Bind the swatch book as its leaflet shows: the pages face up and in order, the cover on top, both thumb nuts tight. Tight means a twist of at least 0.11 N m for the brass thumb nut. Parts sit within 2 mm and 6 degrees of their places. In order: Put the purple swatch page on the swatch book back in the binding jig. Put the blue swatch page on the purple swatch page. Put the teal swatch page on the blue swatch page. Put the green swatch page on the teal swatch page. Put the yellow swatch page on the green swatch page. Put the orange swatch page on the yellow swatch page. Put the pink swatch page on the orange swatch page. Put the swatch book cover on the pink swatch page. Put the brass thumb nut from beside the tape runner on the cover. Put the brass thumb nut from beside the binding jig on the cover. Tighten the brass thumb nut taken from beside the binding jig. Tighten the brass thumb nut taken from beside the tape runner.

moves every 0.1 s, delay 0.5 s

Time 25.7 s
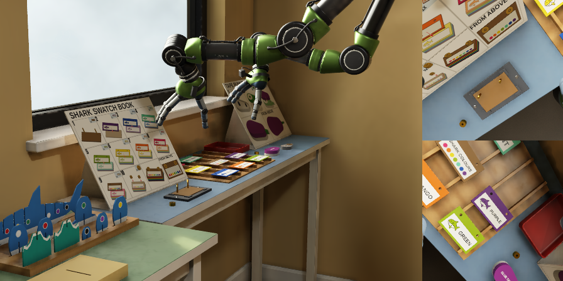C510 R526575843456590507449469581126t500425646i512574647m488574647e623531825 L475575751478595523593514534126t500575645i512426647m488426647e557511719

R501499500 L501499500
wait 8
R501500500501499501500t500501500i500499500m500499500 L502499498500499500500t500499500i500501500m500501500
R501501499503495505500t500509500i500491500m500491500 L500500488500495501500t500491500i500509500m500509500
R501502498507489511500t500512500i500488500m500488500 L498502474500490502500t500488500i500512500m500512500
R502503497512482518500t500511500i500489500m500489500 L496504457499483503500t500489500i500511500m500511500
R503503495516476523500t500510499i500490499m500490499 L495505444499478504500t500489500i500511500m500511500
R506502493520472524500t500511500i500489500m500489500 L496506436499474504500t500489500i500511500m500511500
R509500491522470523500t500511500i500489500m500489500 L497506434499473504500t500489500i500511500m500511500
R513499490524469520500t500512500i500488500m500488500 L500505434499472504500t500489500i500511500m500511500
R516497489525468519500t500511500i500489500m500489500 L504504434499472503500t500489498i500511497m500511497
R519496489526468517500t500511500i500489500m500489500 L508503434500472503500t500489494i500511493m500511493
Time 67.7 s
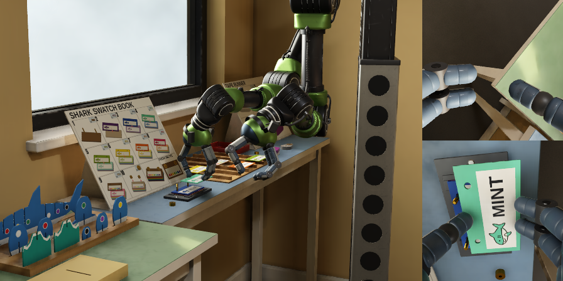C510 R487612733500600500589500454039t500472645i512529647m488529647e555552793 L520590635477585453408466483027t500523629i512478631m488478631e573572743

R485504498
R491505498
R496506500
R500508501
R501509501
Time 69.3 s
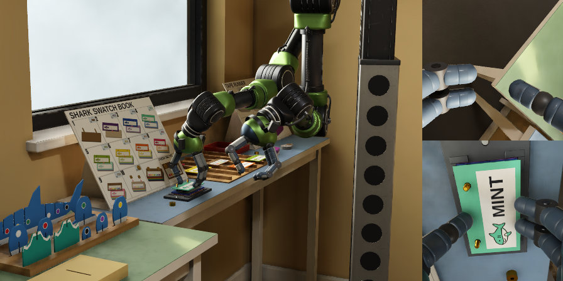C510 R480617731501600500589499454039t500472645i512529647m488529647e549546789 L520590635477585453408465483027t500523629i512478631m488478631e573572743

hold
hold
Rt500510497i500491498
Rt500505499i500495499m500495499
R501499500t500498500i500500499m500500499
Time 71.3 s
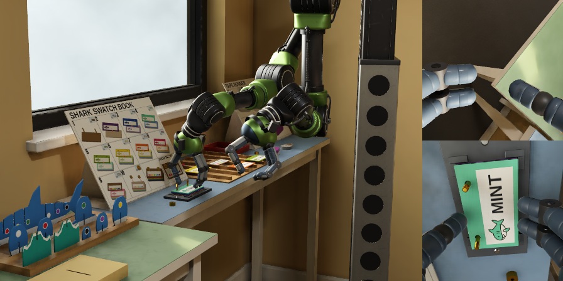C510 R480615732501600499589499454048t500467645i512532647m488531647e550547790 L520591634477585453408466483027t500523629i512478631m488478631e573572743

R533502559487500517500
R533503559487501518500
R533503559488501518500
R533503559490501517500
R533502559493500515500
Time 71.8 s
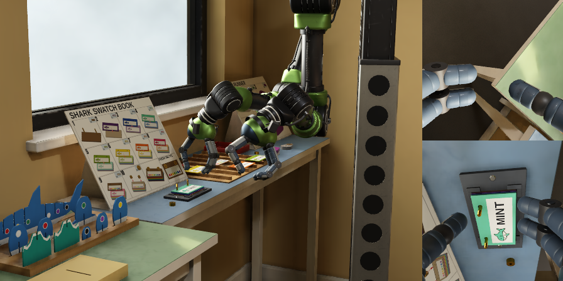C510 R489609748482597483588508453048t500467645i512532647m488531647e570567815 L520590635476585453408465483027t500523629i512478631m488478631e573572743

R532502558497501512500
R532502558501501508500
R531503557503502505500
R531503557505502504500
R530502556507502501500
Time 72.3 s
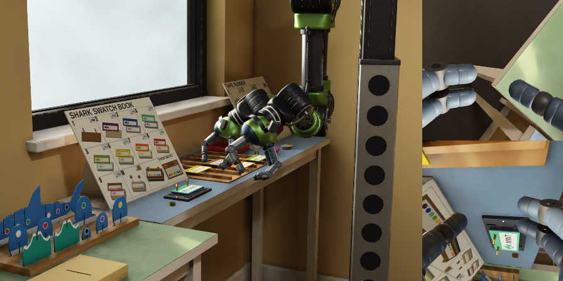C510 R503610774458585468584522450048t500467645i512532647m488531647e598572847 L520590635476585453408465483027t500523629i512478631m488478631e573572743

R530502556509502497500
R530502555512502492500
R529502555514502487500
R528501555514502484500
R528501555513501482500
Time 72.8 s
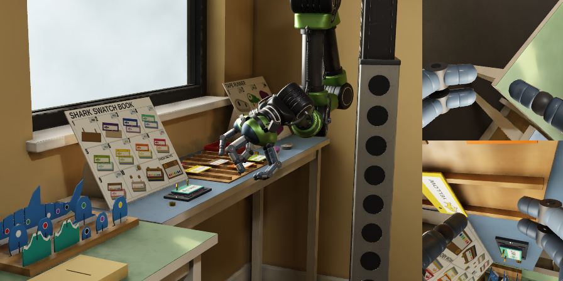C510 R516611799451583473580531449048t500467645i512532647m488531647e618565867 L520590635476585453408465483027t500523629i512478631m488478631e573572743

R528501555511501481500
R528501554510500480500
R524501549507500479500
R519501541504500479500
R514501530501500484500
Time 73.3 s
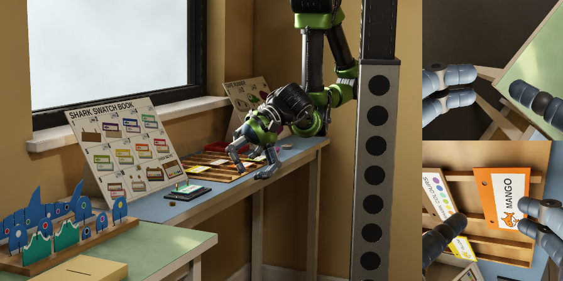C510 R529612825467594491585525453048t500467645i512532647m488531647e635557868 L520590635476585453408465483027t500523629i512478631m488478631e573572743

R510500521
R507500513
hold
hold
hold
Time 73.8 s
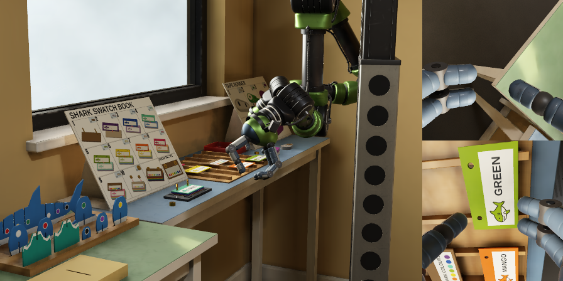C510 R540613845497600500589502454048t500467645i512532646m488531647e643557844 L520590635476585453408465483027t500523629i512478631m488478631e573572743

hold
hold
hold
hold
R500501500
hold
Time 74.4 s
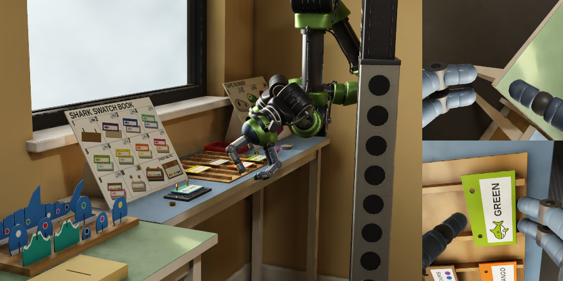C510 R542613848500600500589500454048t500467645i512532646m488531647e644556839 L520590635476585453408465483027t500523629i512478631m488478631e573572743

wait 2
R497506497
R496512494500500499500
R495517493
R496517494
R498512496
hold
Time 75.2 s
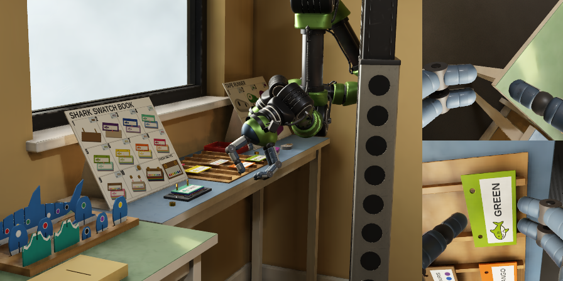C510 R542613848500600500589500454048t500467645i512532646m488531647e644557840 L520590635476585453408465483027t500523629i512478631m488478631e573572743

hold
hold
hold
R500501501t500508500i500492500m500492500
Rt500512500i500488500m500488500
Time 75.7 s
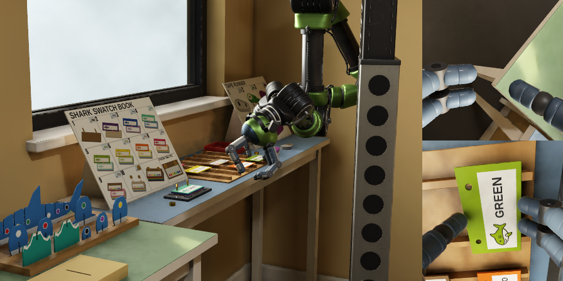C510 R540619846501600500589499454048t500467645i512532646m488531646e641558843 L520590635476585453408465483027t500523629i512478631m488478631e573572743

hold
Rt500501500i500499500m500499500
Rt500504498i500496498m500496498
Rt500509497i500493498m500493498
Rt500510497i500492498m500491498
Rm500491498
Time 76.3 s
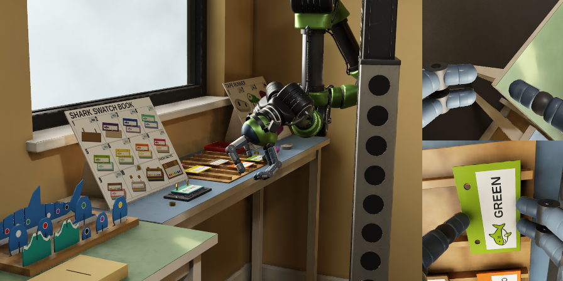C510 R540619845501600500589499454039t500472646i512528647m488528647e641558843 L520590635476585453408465483027t500523629i512478631m488478631e573572743

hold
hold
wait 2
R500495500
R500484499
R495477489
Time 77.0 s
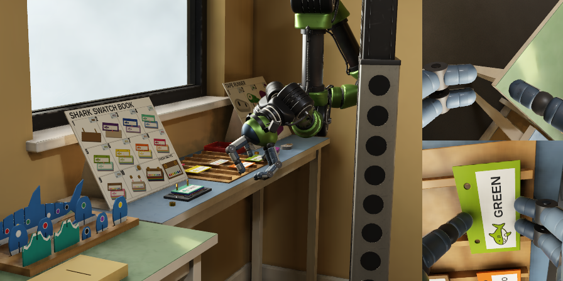C510 R540619845501600500589499454039t500472645i512528647m488528647e641558843 L520590635476585453408465483027t500523629i512478631m488478631e573572743

R487479472
R479487456
R474494446
R472498442500500500500
R472499440
R473499440
R473499441
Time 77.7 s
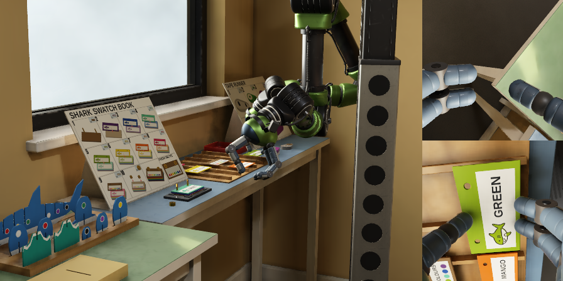C510 R537612840500600500589500454039t500472645i512528647m488528647e635561852 L520590635476585453408465483027t500523629i512478631m488478631e573572743

R473500441
R473500442
R473500441
R473499442
R473499442
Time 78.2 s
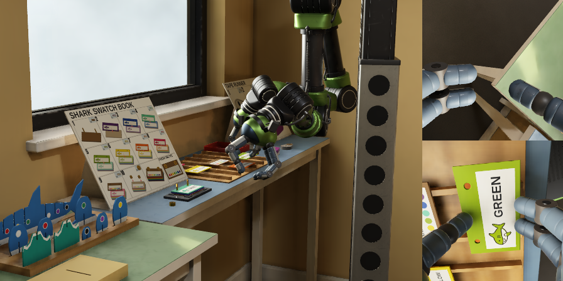C510 R525611814500600501589500454039t500472645i512528647m488528647e608570852 L520590635477585453408465483027t500523629i512478631m488478631e573572743

R473499442
R473499442
R473499442
R474499442
R474499442499501501500
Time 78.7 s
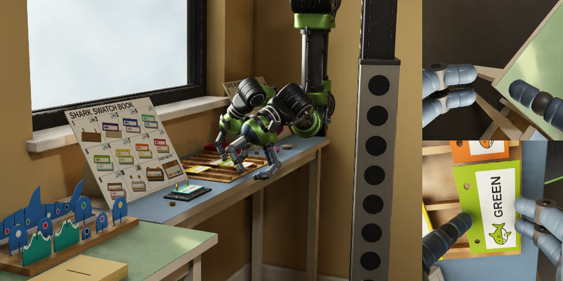C510 R512612787500600501589500454039t500472645i512528647m488528647e587572836 L520590635477585453408466483027t500523629i512478631m488478631e573572743

R474499442
R474499443
R476499448
R480499456
R485498467
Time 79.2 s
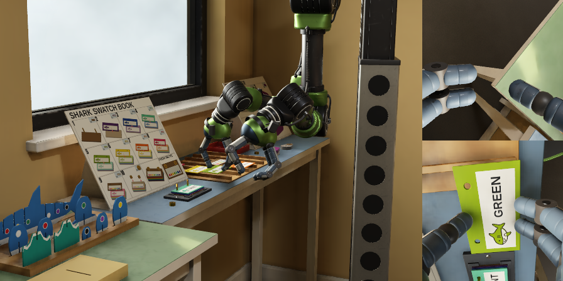C510 R500612761501600501589500454039t500472645i512528647m488528647e570567815 L520591635477585453408466483027t500523629i512478631m488478631e573572743

R490498477
R494498487
R498499494
hold
hold
